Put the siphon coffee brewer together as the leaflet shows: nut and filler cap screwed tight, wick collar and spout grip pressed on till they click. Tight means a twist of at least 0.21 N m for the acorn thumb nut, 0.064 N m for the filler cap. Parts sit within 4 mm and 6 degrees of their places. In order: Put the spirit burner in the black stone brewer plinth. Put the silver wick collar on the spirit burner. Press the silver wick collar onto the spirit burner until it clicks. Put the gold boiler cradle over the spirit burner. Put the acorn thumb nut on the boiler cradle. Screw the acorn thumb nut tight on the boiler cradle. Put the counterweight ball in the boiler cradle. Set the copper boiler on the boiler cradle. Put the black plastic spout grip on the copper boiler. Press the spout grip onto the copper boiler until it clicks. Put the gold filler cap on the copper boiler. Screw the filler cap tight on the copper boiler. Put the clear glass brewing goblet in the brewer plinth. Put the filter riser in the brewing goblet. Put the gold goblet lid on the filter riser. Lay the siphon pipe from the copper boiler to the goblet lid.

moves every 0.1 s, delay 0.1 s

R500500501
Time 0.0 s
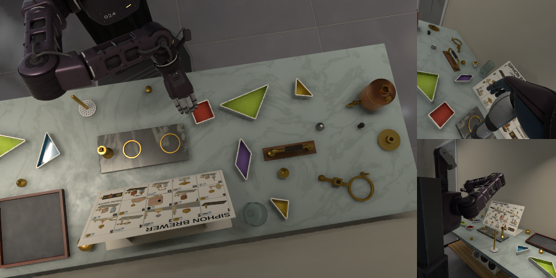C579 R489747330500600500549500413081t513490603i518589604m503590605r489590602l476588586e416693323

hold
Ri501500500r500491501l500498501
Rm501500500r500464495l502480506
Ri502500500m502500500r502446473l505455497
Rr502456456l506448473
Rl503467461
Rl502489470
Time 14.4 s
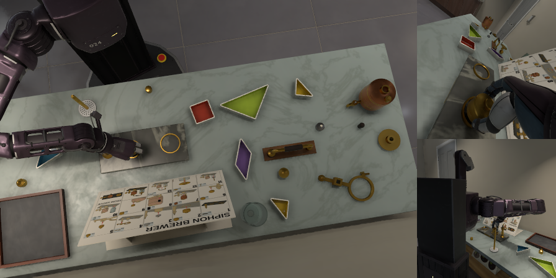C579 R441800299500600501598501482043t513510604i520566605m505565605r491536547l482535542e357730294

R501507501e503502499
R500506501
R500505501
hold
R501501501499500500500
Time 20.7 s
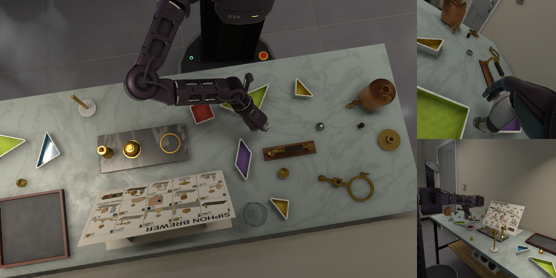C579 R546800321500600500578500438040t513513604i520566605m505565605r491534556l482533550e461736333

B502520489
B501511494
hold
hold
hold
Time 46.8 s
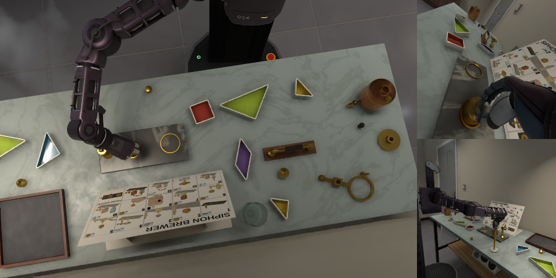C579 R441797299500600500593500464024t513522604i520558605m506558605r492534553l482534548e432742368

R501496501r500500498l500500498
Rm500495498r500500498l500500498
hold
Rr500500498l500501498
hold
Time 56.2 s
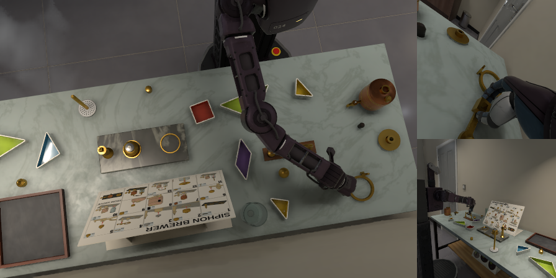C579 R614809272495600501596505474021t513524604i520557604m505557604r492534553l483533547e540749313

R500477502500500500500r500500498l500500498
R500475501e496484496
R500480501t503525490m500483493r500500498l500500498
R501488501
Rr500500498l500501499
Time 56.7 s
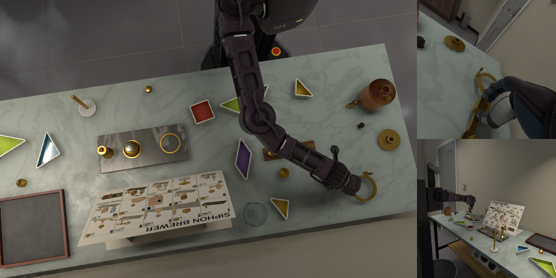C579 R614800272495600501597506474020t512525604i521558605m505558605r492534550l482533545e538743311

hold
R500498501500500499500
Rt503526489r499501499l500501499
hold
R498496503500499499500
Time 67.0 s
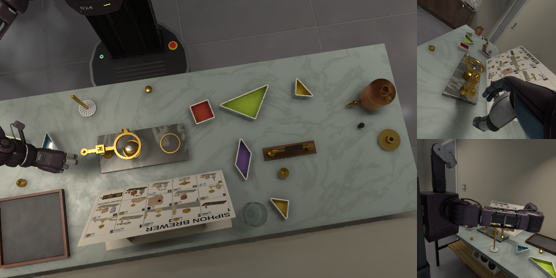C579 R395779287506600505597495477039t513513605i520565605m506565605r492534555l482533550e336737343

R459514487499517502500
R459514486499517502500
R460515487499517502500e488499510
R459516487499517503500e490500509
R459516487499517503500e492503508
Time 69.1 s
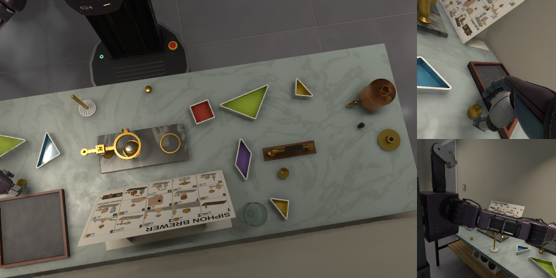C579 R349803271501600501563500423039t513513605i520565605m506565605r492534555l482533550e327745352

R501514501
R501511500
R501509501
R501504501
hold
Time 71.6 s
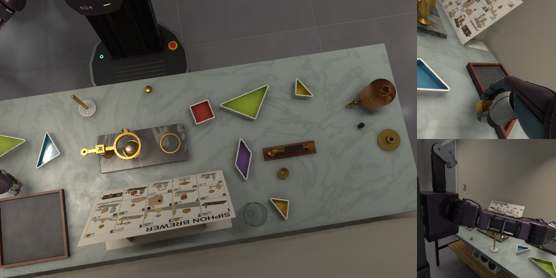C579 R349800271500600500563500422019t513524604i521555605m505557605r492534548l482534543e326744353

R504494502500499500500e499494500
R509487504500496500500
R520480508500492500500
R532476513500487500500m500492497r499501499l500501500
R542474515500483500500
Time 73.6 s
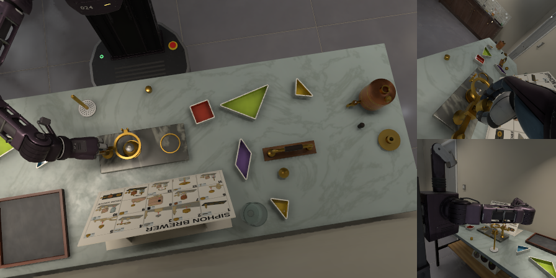C579 R420775296500600500599500515019t513524604i520555605m505557604r491536547l482535543e350735336

hold
hold
R500502502
R499505502
R499508501
R500509501
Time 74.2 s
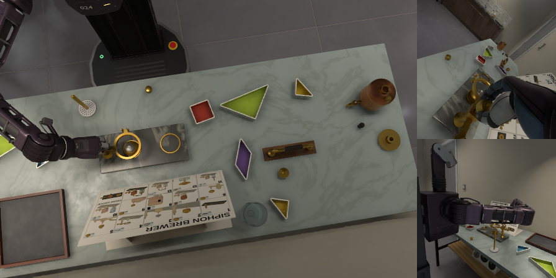C579 R420777296500600500599500516019t513524604i520555605m505557604r491536547l482535543e350736335

R501509501
R501507501
R501503501
hold
hold
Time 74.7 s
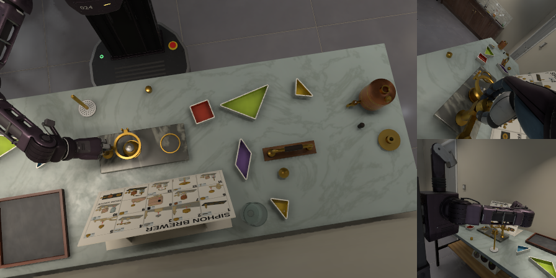C579 R420781296500600500599500516019t513524604i520555605m505557604r491536547l482535543e350738336

R501501500t502520493i498489496m500490496
R502501500500504501500t502521493
R502501499499523501500
R501501499499543501500e476489510
R501501499500551500500t502522492m500491497
R501501499500551499500
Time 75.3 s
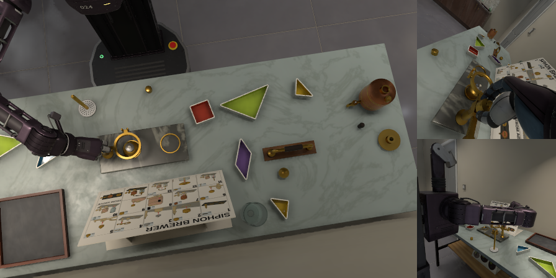C579 R420781296498600500599502485019t513524604i520555605m505556604r491536547l482535543e346736338

R500501500500552499500e495502503
R500501500499554500500
R500501499499555500500e515497492
R500501499499557500500e528482486
R500501500500557500500
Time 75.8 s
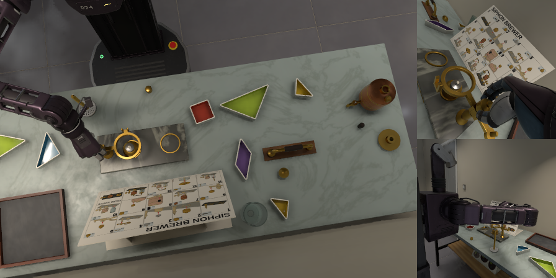C579 R421781296500600501546501411019t513525604i520555605m505557604r491536547l482535543e345734337

R501501500500557501500t501520493i498488497e550453485
R500501500500556501500
R498500500500558502500e574430501
R498500500500558501500e572454507
R498501501500558501500e568472511
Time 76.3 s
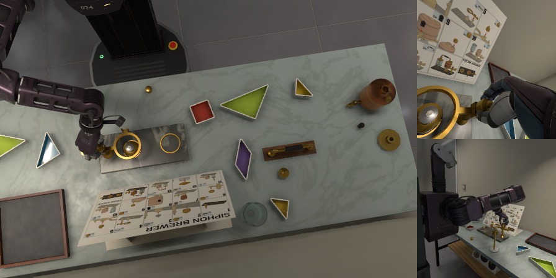C579 R421781296501600501449501414019t513524604i520555605m505557604r491536547l482535543e373709332

R498500502500543500500t500510498i499495499m500496499e549487509
R499500502500521500500t500501500i500501500m500501500
Rt500499500i500503500m500503500
Rt500497499i500505500m500505500
Ri500505500m500504500
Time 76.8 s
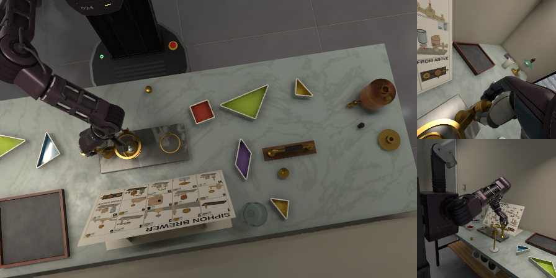C579 R421781296500600500409500458023t514521605i520556605m505557604r491536547l482535543e393702336

Ri500503500m500501500
Rm500499500
hold
R501500501500487500500
R501500501500467500500
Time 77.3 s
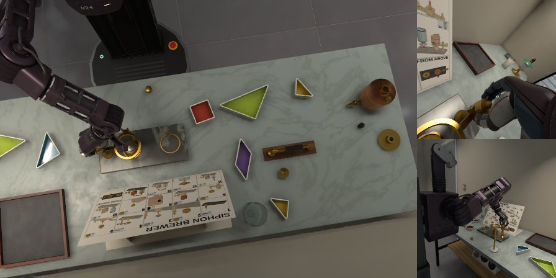C579 R421781296501600500410501456028t513519604i520560605m505560604r491536547l482535543e392702336

R500499502500452500500
R500499502500448500500e458494500
R501500502500448500500t500499500i500501500r500500501l500500501e446510496
R501500501500448499500m500501500r500498505l500498504e436527495
R500499500500448499500t500499501m500501501r500499504l500499503e435532500
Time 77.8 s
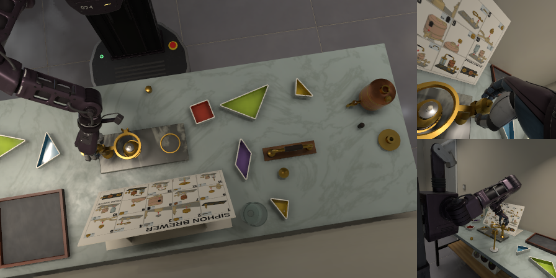C579 R421781296499600501475501403029t513519604i520560605m505559604r491536548l481535543e375700336

R499499500500449499500l501498504
R500500501500449499500r501498503l500500502e459518508
R501500502500451500500m500501500r501498503
R500500501500454500500r500499503l500500501
R500499499500460499500r500501502l501499502
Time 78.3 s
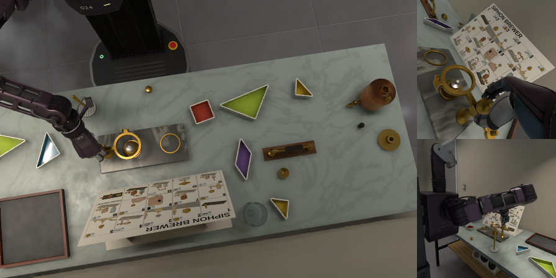C579 R420782297498600501561502420031t513518605i520561605m505561605r492533554l481534548e351710338

R502499499500465498500l501499502e488521500
R502499499500465499500e487541497
R500500500500460500500e492549496
R499500501500457500500
R500500501500453500500
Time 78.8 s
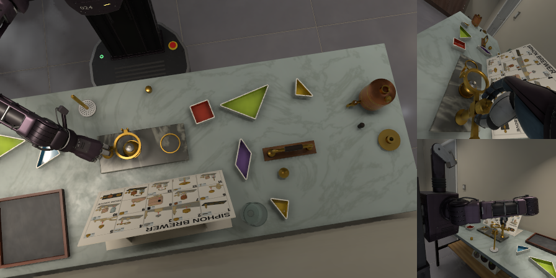C579 R420781296499600501597501478031t513518605i520561605m505561605r492534555l482533550e346723338

R502500501500450500500e531515486
R502500501500447499500
R502499501500451499500e545496486
R501499502499468500500
hold
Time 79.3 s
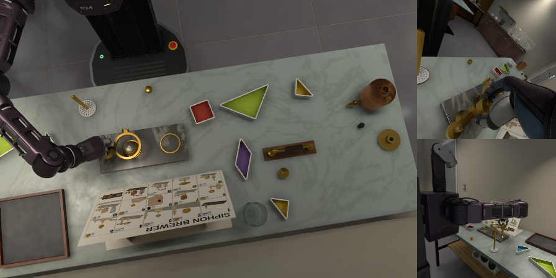C579 R421781296501600501581499559031t513518605i520561605m505561605r492534555l482533550e361731332

hold
R499500500500500501500t500506500i500496500m500495500
hold
Rt499506500i500496500m500495500
Rt499500500i500495500m500499500
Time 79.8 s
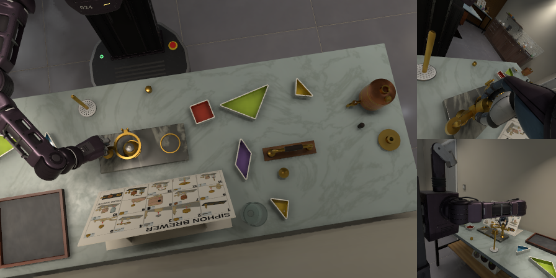C579 R420781296500600500578500563024t513521605i520558605m505558605r492534555l482533550e365730331

Rt500509497i500497499m500496498
Rt502519494i499493498m500492497r500500498l500500498
R501499501500503500500t503525491i499491497m500489496
R501499501500521500500i499490497r500500497l501500498
R501499501499540501500t503524491i498489497m499489496l501501498
R501499502499550500500r500500498e459480514
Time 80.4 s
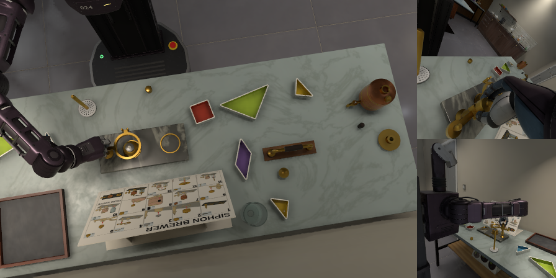C579 R420782296499600500588501547020t513524604i521556605m506556605r492534553l483533548e362729331

R501499501500552500500r500500498l500500498
R501499501500548499500r500500498l500500498e478468513
R501499501500543499500
R502499501500538500500r499500498l500500498
R502499500500531500500e519454505
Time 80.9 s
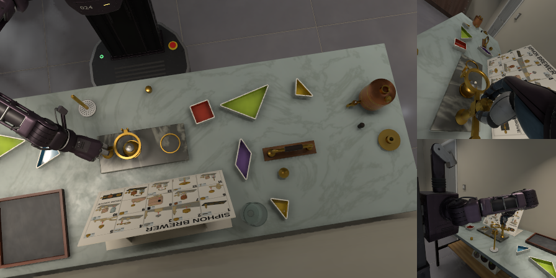C579 R420782296499600500594501465020t513524604i520556605m505556605r492534550l482533545e348716338

R501499500500526500500
R501499501500524500500r500501499l500501499e525466505
R501499502501525500500e507491502
R501500501501535500500e489521495
R501499500500547500500e487537490
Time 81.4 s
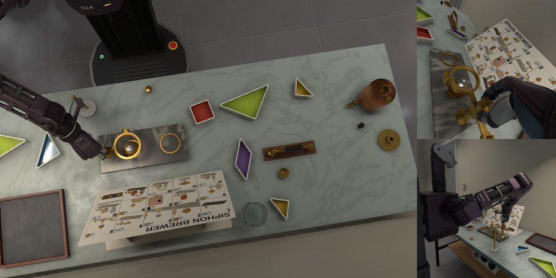C579 R421782296499600501567501426020t513524604i519556605m504556605r492534548l482534543e357698340

R500499500499553500500t503522492r500501499l500501500e503531488
R500499500499554500500
R501499500499553501500e537498490
R501499500500552501500e551485494
R500499500500552501500e559474501
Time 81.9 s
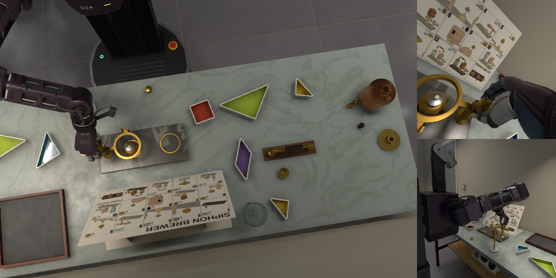C579 R421782296500600501481501402020t514524604i520556605m505555605r492535547l482535543e363709334

R500499500500553500500e558480504
R499499500500553500500e553490505
R499498500500549500500t500518494i499492497m500493497e545497505
R500498501500532500500t500506498i500497499m500498499
Rt500499500i500502500m500501500
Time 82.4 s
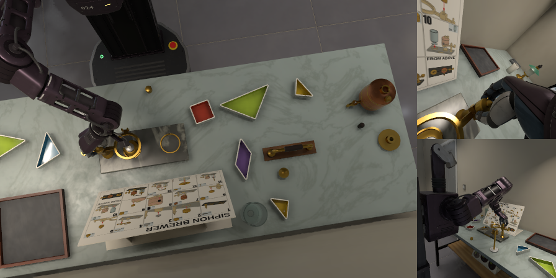C579 R421782296500600500412500453020t513523604i520556605m504555605r492535547l482535543e390701336

R499498501500502500500t501497500i500504500m500503500
Rt501496500i500505500m500505500
Ri500503500m500504500
hold
Rt500499500r500500501l500500501
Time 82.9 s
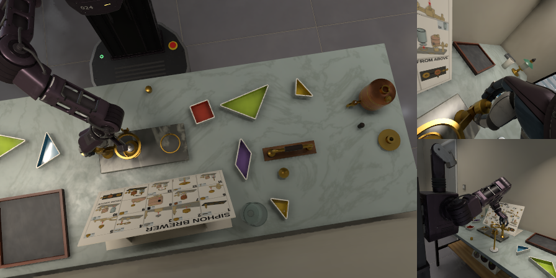C579 R421781296500600500409500458030t513518604i520561605m505560605r492535547l482535543e392702336

Rr500498503l500498502
Rr500499505l501497503
Rt499500500m501501500l500499503
Rr500500502l500500502
Rr500500502l500500502
R501500501500497500500i500501500
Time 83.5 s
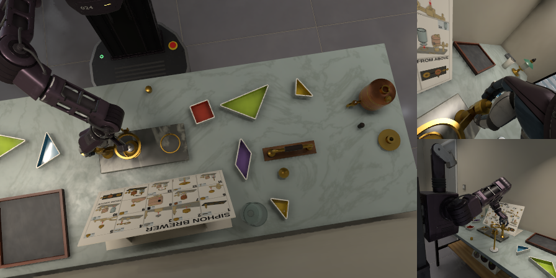C579 R421781296501600500409501458031t513517604i520561605m505561605r492534552l482533547e392702336

R500500501500479500500r500500502e491490503
R500499501500460500500r500500502l500500501
R500499502500450500500l500500501e463491500
R500499502500448500500l500500501e451501497
R501500502500448500500l501500501e441517495
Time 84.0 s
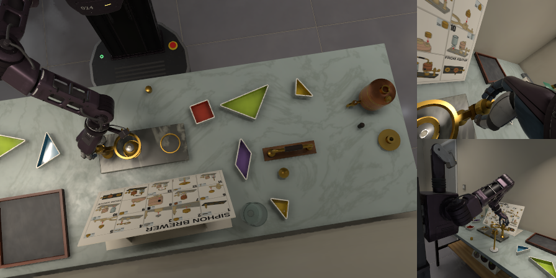C579 R421781296500600501439500421031t513517604i520561605m506561605r492534555l482533548e384698336

R501500502500448499500l501500501e434531497
R500500500500448499500e438530502
R499499500500448499500
R500499501500449500500e462514509
R501500501500451500500
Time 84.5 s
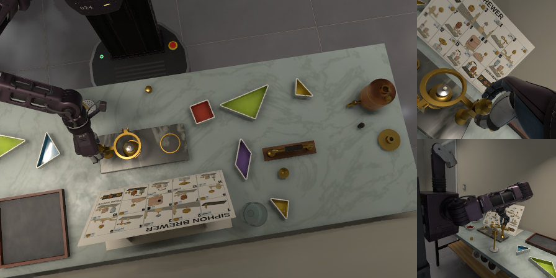C579 R421781296500600501527501404031t513517604i520561605m506561605r492534555l482533550e356708336

R500500500500457499500
R500499499500463499500e491508502
R501499499500465499500e487526500
R502499500500462499500e488546497
R500500500500459499500
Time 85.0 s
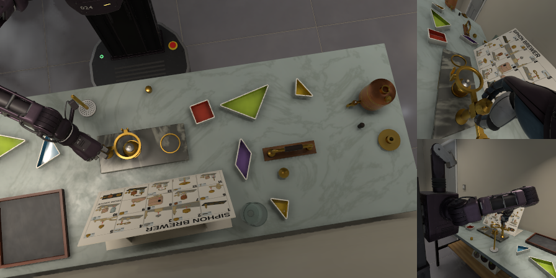C579 R421781296499600501586501449031t513517604i520561605m506561605r492534555l482533550e347714338

R499501500500455500500
R501500501499451500500
R502500502499448500500e534514486
R502500502500448500500e544502485
R502499501500457500500
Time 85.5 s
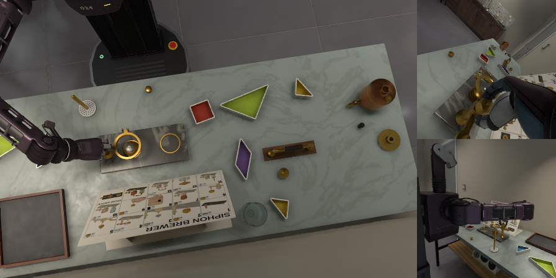C579 R420782296499600500596501528031t513517604i520561605m506561605r492534555l482533550e354731334

R501499501500477500500
R500500501
R499499501499499501500
Rt500505500i500496500m500496500
hold
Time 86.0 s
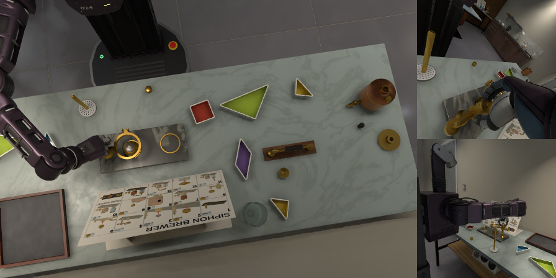C579 R421781296500600500578500563031t513517604i520561605m506561605r492534555l482533550e365730331

Rt500505500i500496500m500496500
Rt500504500i500496500m500496500
Rt500499500i500496500m500501500
Rt500503499i500499500m500499500
Rt501513497i499496499m499494498r500500498l500500499
Rt502518495i499494498m499492497l500500498
R501499501500509500500t501514496m500494498r500500497
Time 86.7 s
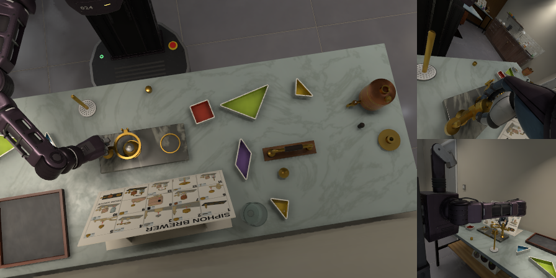C579 R420781296500600500578500563022t513523604i520557605m505557605r492534554l482533549e365730331

R501499501500529500500t501515495i499493498m500493497l501500498
R501499501500545500500t501516495r500500498l501500498
R500499501500552500500t501517495i499492498m500492497r500500498e463472514
R501499501500550500500t502519494i499491498m500490497r500500498l500500498
R501499500499546500500t502521492i499490497m500490496r500500498l500500498
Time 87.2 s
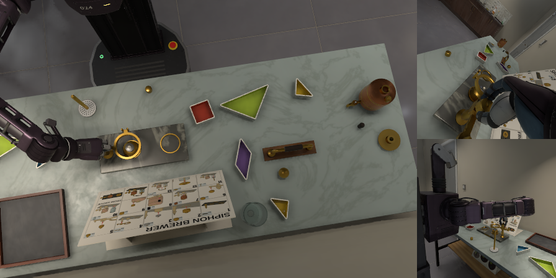C579 R420781296499600500600501504020t513524604i520557605m505557605r492534551l483533546e352725335

R501499500499541499500m499489496r500500498
R501499500500535499500i498490497r500500498l500501498e511457506
R502499500500529499500
R501499500500525500500e528459505
R500499501501524500500m501491497r500501499l500501499e519476504
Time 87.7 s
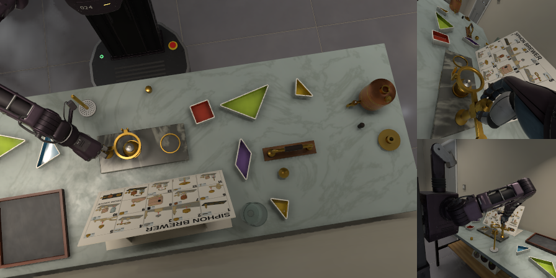C579 R421782296500600500582500443019t513524604i520556605m504556605r492534549l482534543e353704339

R501500502501529501500e499503499
R501500501500540501500e487527493
R500499500499549500500e491536489
R500499500499552500500t504520493i498489497r499501499l500501500
R501499500500553500500
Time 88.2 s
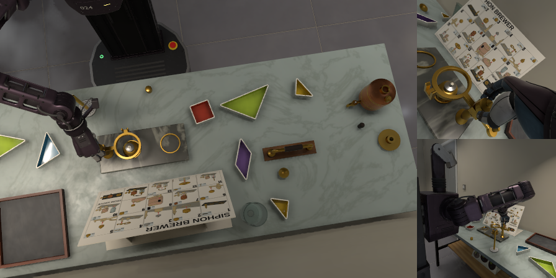C579 R421781296500600501529501404020t512524604i521557605m506557605r492535548l482535543e354707337

R501499500500552500500e542495491
R501499501500553500500e555479497
R500499501500553501500e561475502
R500499500500552501500e557484504
R500499500500552501500e550494505
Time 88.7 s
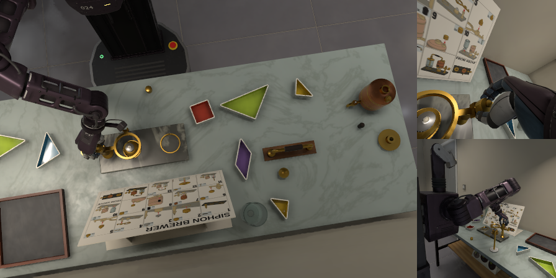C579 R421782296500600501439501420020t513524604i521556605m506556605r491535547l482535543e377703334

R500498501499543500500t501512496i499494498m500495498e539499505
R500498501499523500500t500501500i500499500m500499500
Rt500498500i500502500m500502500
Rt501497500i500505500m500504500
Rt501497500i500505500m500505500
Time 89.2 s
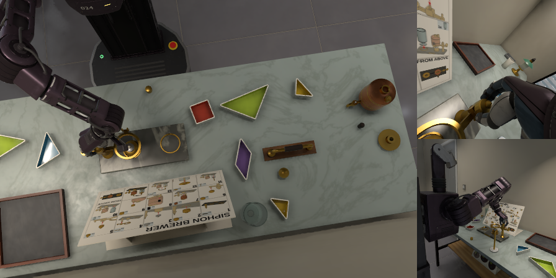C579 R421781296500600500409500458024t512521604i521557605m506557605r491535547l482535543e393702336

Ri500503500m500503500
Rt500498500
Rr500498502l500499501
R500500501500491500500i499500500r500499505l501498504
R500500501500471500500l500499503
R500500501501455500500r500500503l500499505
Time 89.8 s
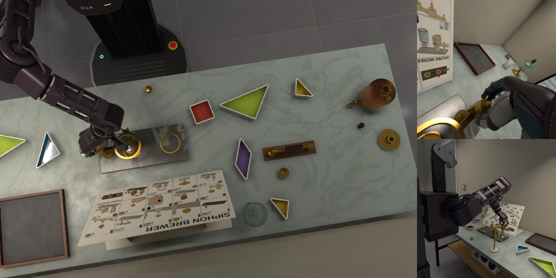C579 R421781296500600500411500454031t513518604i521561605m506561605r491534549l482534544e392701336

R500499502500449500500r500500502l500499503e461491501
R501499502500447500500l501499503e448506497
R502499502500447499500r500500502e437524495
R501500501500449499500e434533498
R499500500500449499500r500500502l500500501
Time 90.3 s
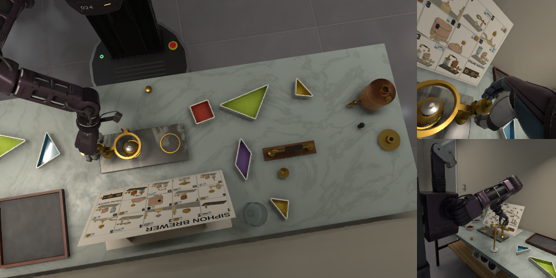C579 R421781296500600501480501402031t513518604i520561605m506561605r491534553l482533549e370702335

R499499500500449500500e457518508
R501499501500450500500
R500500501500453499500
R500500500500459499500
R501499499499463499500e488517501
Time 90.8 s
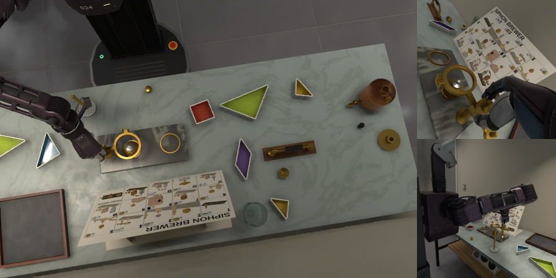C579 R420782297499600501564502423031t513518604i520561605m506561605r491534555l482533550e350710338

R502499499500465499500e487536498
R500499500500461499500e489549497
R499500500500458500500
R500500501500454500500
R502500501500450500500
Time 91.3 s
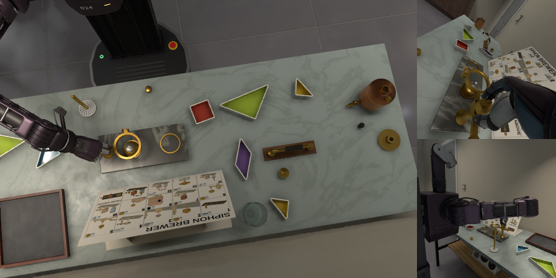C579 R420781296499600500598501482031t513518604i520561605m506561605r491534555l482533550e346726337

R502500501500448500500e539511486
R501500502500449500500e546496485
R502499501499465500500
R501499500499484500500
R500499501
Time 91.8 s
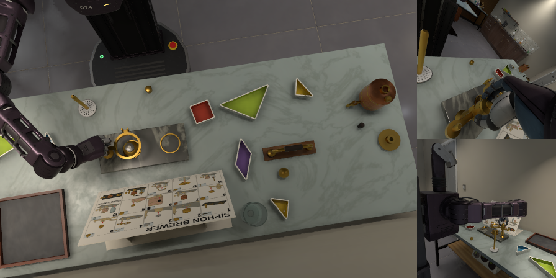C579 R421781296500600500580500560031t513518604i520561605m506561605r491534555l482533550e364730331

hold
Rt500503500i500497500m500497500
Rt500505500i500496500m500495500
Ri500496500
Rt500504500i500496500m500495500
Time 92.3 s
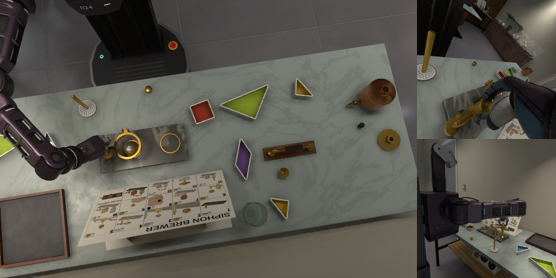C579 R421781296500600500578500563026t513520604i520559605m506558605r491534555l482533550e365730331

Rt500502500i500499500m499499500
Rt501511497i499496499m499495498r500500499l500500499
Rt502520494i499492498m499491496r500500497l501500498
Rt502523492i499490497m500489495
R501499501500501500500l501500498
R501499501500517500500t502522492i499489497m500487495r500500498l501500498
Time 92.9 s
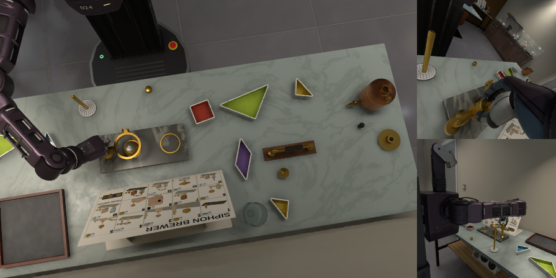C579 R421781296500600500578500563020t513524604i520556605m505556605r491534553l482533548e365730331

R501499501499537501500r500500498
R500499501499549500500t501522492r500500498l500500498
R500499501500551500500e465471515
R500499501500549499500r500500498l500500498
R501499501500544499500e491460510
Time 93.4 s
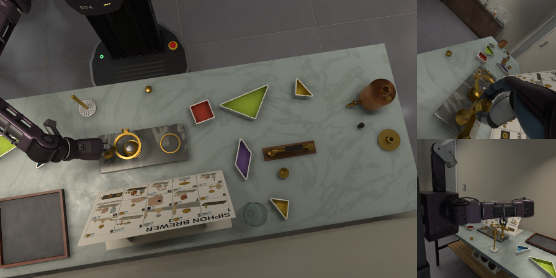C579 R421781296499600500600501506019t513524604i521555605m506556605r492534550l482533546e350724335

R501500501500539500500
R501500501500532500500t503522492r500501498l500501499
R501499500500527500500
R500499501500524500500e527463505
R500500502501524500500e514484502
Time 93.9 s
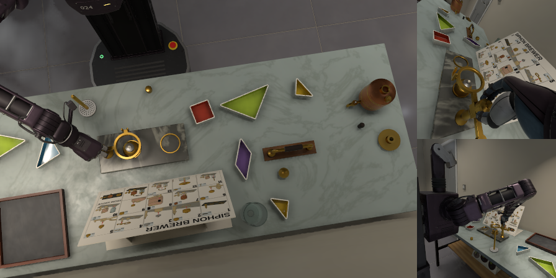C579 R421781296500600500583500444019t513523604i521555605m506556605r492534548l482534544e354703339

R500501502501533500500e493513497
R500500501500545500500e486535491
R500499500499552500500e498534488
R500499500499554500500
R500499501500553501500e536502489
